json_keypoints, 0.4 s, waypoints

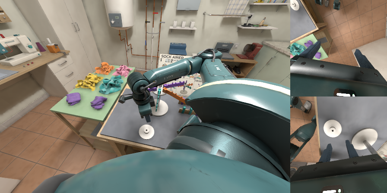R 292 -250 145, -7 -16 -98, 86 -52 2, 44. L 386 228 507, 0 0 -100, 0 100 0, 110. Base. Head -42 44. Camera 90 -55 546, 54 -48 -69, -67 -74 0
{"right": {"points": [300.2, -230.2, 262.9, 264.1, -233.2, 144.1, 319.0, -266.4, 145.6]}, "left": {"points": [386.4, 227.9, 626.6, 386.4, 293.0, 506.7, 386.4, 163.0, 506.6]}, "base": [0.0, 0.0, 0.000], "head": [-0.732, 0.768]}

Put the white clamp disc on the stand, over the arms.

{"right": {"points": [280.2, -207.6, 189.6, 240.7, -216.8, 72.1, 299.5, -242.7, 72.0]}, "left": {"points": [386.8, 228.3, 626.3, 386.7, 293.3, 506.3, 386.8, 163.3, 506.3]}, "base": [0.1, 0.1, 0.000], "head": [-0.729, 0.767]}
